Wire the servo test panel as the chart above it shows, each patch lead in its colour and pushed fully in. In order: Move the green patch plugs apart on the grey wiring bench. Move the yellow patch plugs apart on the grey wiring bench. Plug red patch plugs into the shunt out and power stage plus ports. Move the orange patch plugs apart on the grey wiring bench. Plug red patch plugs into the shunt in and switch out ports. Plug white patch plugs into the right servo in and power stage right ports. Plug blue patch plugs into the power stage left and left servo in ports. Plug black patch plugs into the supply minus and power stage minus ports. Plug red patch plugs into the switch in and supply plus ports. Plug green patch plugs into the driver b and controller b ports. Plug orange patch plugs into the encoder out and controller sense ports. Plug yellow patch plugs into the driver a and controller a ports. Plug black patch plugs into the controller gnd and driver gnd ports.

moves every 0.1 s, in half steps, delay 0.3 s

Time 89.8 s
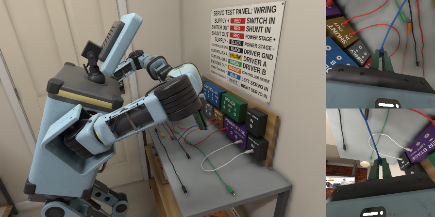C524 R536607431535590474560500580010e502549369 L522617504541590512419531550010e460559562

R553488489500456500500 L565520407491534487500
R554492493501456498500 L563524406492534485500
R551498496501456498500 L561528406492534485500e538538442
R548502500500456500500 L561528408491532487500e531536445
R548504502500456500500 L560528409491530487500
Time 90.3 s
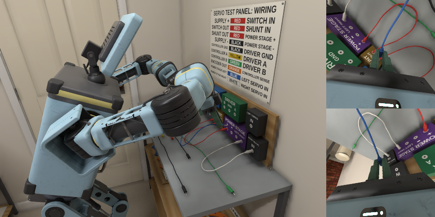C524 R551603427542590490523500597010e501554359 L540621479553584489444544571010e471567549

R547508504501460498500 L559528415491530487500
R544516505501468498500 L553532432493524488500
R540522506500476500500 L547536454497518491500
R531526507500484500500 L538534476497510495500
R523522507 L529530494499504498500
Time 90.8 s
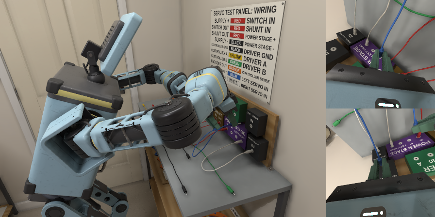C524 R562603427543590505487500599010e502558356 L554628456555578469470553579010e478576535

R515516505 L516520503
R508508502 L507510504
hold
R500500500
L502500501
